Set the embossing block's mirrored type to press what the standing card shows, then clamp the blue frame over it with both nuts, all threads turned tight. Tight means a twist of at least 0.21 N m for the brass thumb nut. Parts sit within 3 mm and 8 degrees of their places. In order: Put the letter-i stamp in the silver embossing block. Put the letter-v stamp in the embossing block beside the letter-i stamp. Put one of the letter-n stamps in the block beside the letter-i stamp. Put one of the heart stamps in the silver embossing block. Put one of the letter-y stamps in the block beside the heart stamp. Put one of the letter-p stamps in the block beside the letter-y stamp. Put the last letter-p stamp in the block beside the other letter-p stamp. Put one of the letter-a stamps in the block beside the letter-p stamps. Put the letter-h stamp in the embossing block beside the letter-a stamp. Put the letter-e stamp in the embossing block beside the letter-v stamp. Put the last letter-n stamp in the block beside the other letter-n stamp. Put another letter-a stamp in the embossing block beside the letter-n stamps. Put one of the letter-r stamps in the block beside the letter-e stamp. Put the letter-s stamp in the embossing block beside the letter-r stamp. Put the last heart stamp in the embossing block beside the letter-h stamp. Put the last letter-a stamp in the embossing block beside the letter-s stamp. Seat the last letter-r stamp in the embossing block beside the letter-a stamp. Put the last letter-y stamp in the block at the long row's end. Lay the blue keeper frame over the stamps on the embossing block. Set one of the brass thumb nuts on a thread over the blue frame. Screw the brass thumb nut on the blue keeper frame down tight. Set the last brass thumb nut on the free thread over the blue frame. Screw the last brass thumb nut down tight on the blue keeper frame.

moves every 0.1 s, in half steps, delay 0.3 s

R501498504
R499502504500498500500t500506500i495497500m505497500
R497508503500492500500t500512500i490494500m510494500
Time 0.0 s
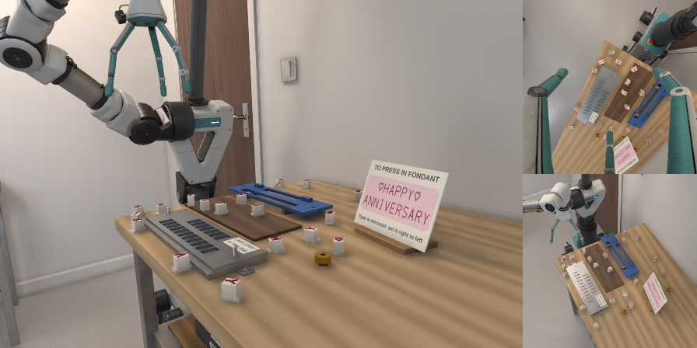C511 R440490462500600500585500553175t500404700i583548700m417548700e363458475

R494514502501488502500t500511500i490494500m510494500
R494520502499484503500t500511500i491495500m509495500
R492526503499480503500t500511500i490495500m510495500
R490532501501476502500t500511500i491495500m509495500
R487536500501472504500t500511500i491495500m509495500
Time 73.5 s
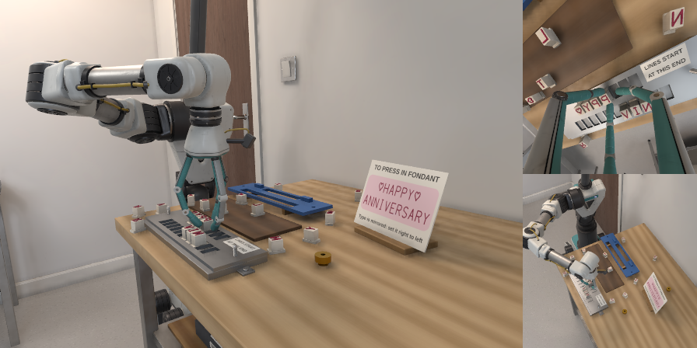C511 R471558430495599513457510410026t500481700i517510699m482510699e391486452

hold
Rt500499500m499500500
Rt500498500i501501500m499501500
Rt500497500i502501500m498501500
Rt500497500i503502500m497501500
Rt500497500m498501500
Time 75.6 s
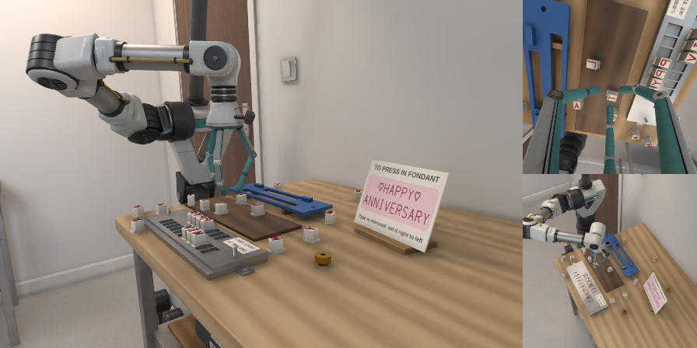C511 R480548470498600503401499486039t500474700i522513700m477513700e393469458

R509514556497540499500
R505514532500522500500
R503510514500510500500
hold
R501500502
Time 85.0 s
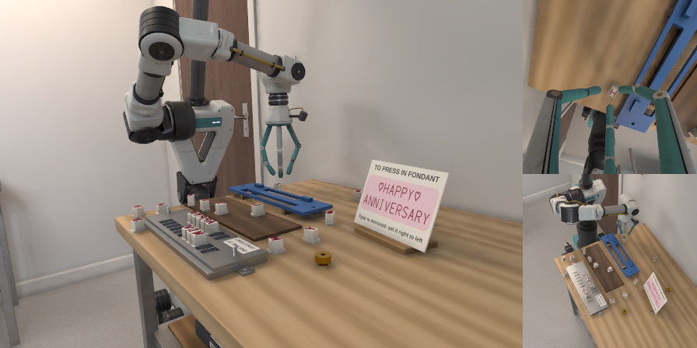C511 R513552526500600500410500455039t500474699i522513700m478513699e445458473

hold
R501500502500502500500
hold
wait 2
R499508504
R499520504
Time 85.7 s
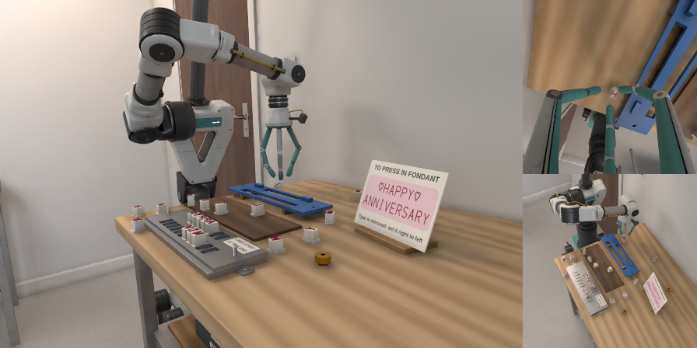C511 R513553526500600500410500456039t500474699i522513700m478513699e445458473

R499530504
R501532502
R501526502
R501520502
hold
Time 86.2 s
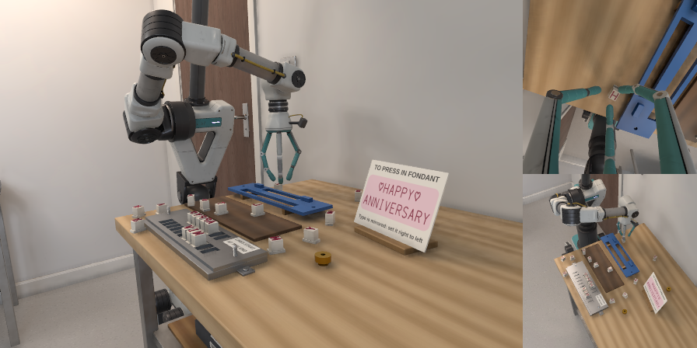C511 R513557526500600501410500456039t500474699i522513700m478513699e446460473

hold
hold
hold
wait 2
R501500502
hold
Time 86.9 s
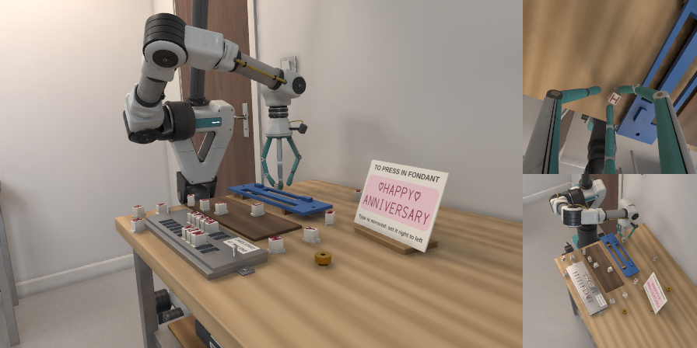C511 R513561526500600500410500456039t500474699i522513700m478513699e447462472

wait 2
R501498502t500502500i497498500m502499500
Rt500504500i495497500m504498500
Rt500504500m504498500
Rt500504500i497498500m504498500
Ri495497499m504498499
Rt500511497i484491494m515491495
R501496502t500519493i474486489m525486490
R501484502t500498501i501503501m500502501
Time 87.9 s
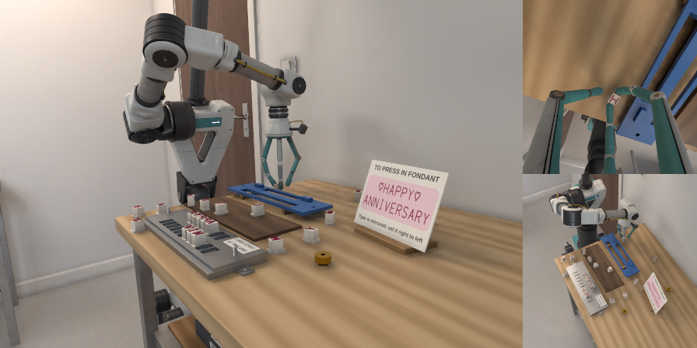C511 R513561526500600500410500456027t500479699i517509700m482510699e447462472

R500466500t500490504i503508502m500506502
R498442494498504501500t500490504i503509502m500507501e475476502
R493426481501510502500t500497501e465472502
R483426451501522504500t500501500
R471436417502534506500t500501500i499499500m500499500
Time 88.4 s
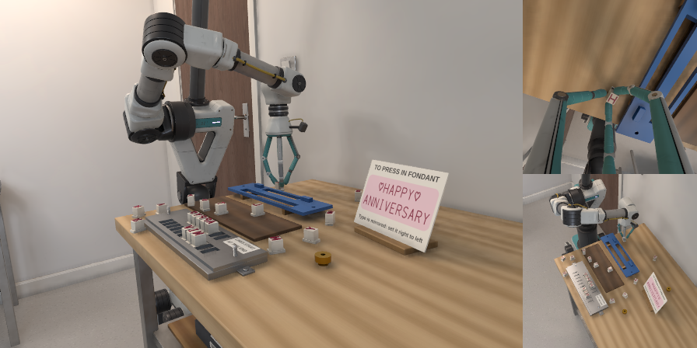C511 R513559525500600500410500456024t500483699i517508700m483509700e447461472

R462460386503544508500i498498499m500498500
R457480371501550510500
R455494365501552510500e426512471
R455498365500554511500i499499500e431516473
R457498365498554511500m502500500e439516477
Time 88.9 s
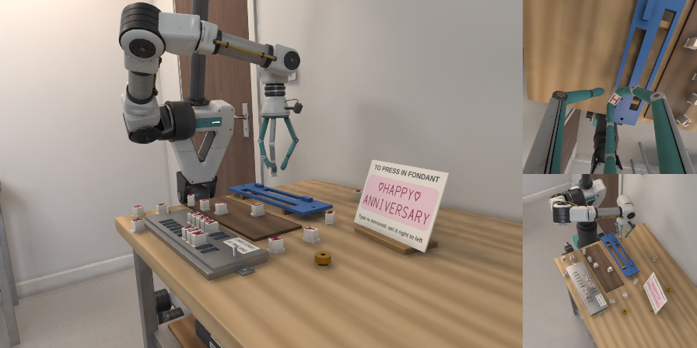C511 R508544509497600502403498478027t500481700i517511700m482510700e430457467

R457498365498554511500i499499500e448518480
R456498363498554511500m502499499e455512486
R455498365496552512500e464514487
R455498365496552512500i499499499
R455498365494552513500
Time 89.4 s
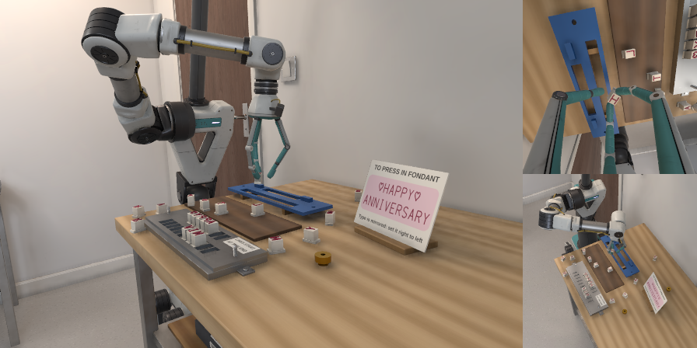C511 R498544478490599506402489519026t500481700i517510700m483510700e416460462

R454498363494554513500
R454498363494554513500i498500500
R456502367494552513500e515522488
R459508372492548513500m501500500e525528487
R465522396491540512500e521540480
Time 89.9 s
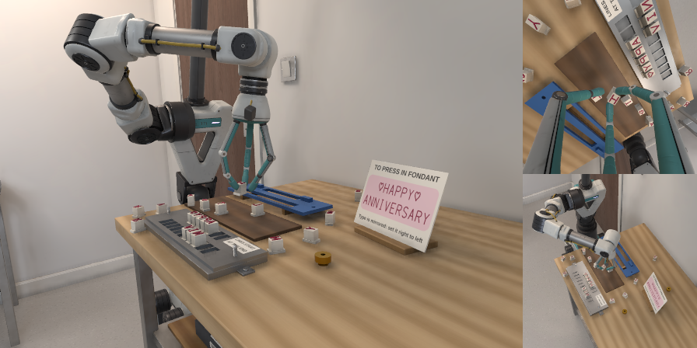C511 R488544450485598508417483554026t500481700i517509699m483509699e411463460

R474540420493532509500e517554477
R483548453496520506500i498500500m502500500e510546481
R493546479
R499530496
R501516502i497500499m502500499
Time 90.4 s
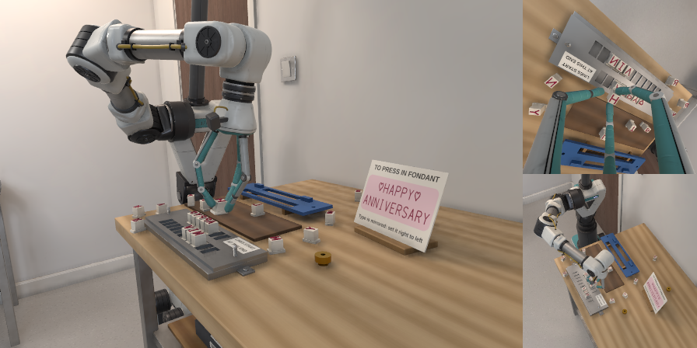C511 R479549422479597511445479581026t500481700i517509700m483509700e414472456

hold
hold
R499498504
Rm503500499
hold
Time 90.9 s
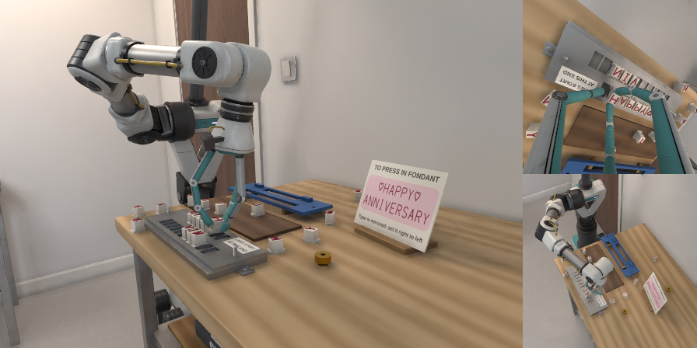C511 R478555420478597511447479582026t500481700i516509700m483510699e415474455

Ri498500499
hold
Rm503500500
hold
hold
